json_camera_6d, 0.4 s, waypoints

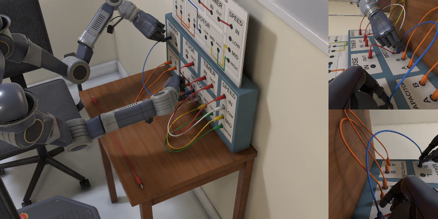R 76 -61 1585, 67 15 72, -42 -73 54, 10, tips 15 29 124, 15 65 125, 6 43 74, -10 41 66, -21 39 60. L -4 -278 1639, 71 25 66, -41 -62 67, 0, tips 18 -37 124, 17 -54 126, 7 -45 63, -10 -42 56, -22 -42 51. Base. Camera 1120, -3 -73 -69
{"right": {"position": [0.076, -0.061, 1.585], "rotation": [-0.612, 0.665, 0.428, -0.417, -0.731, 0.540], "gripper": 0.010, "thumb": [0.015, 0.029, 0.124], "index": [0.015, 0.065, 0.125], "middle": [0.006, 0.043, 0.074], "ring": [-0.010, 0.041, 0.066], "little": [-0.021, 0.039, 0.060]}, "left": {"position": [-0.004, -0.278, 1.639], "rotation": [-0.571, 0.748, 0.338, -0.409, -0.616, 0.673], "gripper": 0.000, "thumb": [0.018, -0.037, 0.124], "index": [0.017, -0.054, 0.126], "middle": [0.007, -0.045, 0.063], "ring": [-0.010, -0.042, 0.056], "little": [-0.022, -0.042, 0.051]}, "base": [0.000, 0.000, 0.000]}

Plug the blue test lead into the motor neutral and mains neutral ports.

{"right": {"position": [0.079, -0.060, 1.589], "rotation": [-0.613, 0.665, 0.426, -0.417, -0.731, 0.541], "gripper": 0.009, "thumb": [0.015, 0.030, 0.124], "index": [0.015, 0.064, 0.125], "middle": [0.006, 0.043, 0.074], "ring": [-0.010, 0.040, 0.066], "little": [-0.021, 0.039, 0.060]}, "left": {"position": [0.005, -0.282, 1.644], "rotation": [-0.560, 0.754, 0.344, -0.417, -0.615, 0.670], "gripper": 0.000, "thumb": [0.017, -0.057, 0.116], "index": [0.020, -0.033, 0.117], "middle": [0.007, -0.045, 0.063], "ring": [-0.010, -0.042, 0.057], "little": [-0.021, -0.042, 0.051]}, "base": [0.000, 0.000, 0.000]}
